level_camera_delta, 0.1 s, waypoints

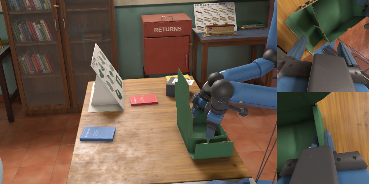R 217 760 1372, -53 84 -4, -8 0 100, 13. L 269 639 1089, 4 88 48, 50 -43 75, 87. Base. Camera 788, -2 41 91, 100 4 0

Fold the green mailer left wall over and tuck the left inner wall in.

R500506501501501501487 L500520480516464481507 B500500500
